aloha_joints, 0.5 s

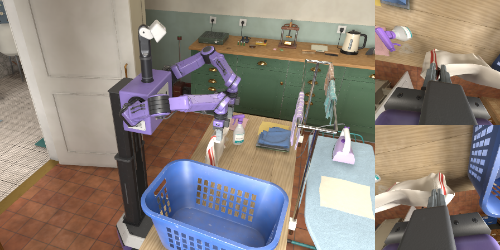R joints 130 31 55 101 -32 -89 82, 492 -123 1126, 0 0 -100, -2 -100 0, 2. L joints 120 35 66 99 -37 -98 86, 497 124 1127, 0 0 -100, -2 -100 0, 15. Torso joints 841. Base. Camera 761 -1435 2032, -27 80 -53, 95 31 -1
[2.100, 0.605, 1.156, 1.729, -0.639, -1.709, 1.501, 0.16, 2.261, 0.543, 0.964, 1.755, -0.567, -1.547, 1.430, 0.02, 0.841, 0.000, 0.000, 0.000]

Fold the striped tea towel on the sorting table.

[2.100, 0.606, 1.156, 1.729, -0.639, -1.709, 1.501, 0.12, 2.261, 0.543, 0.964, 1.755, -0.567, -1.547, 1.431, 0.00, 0.841, 0.000, 0.000, 0.000]
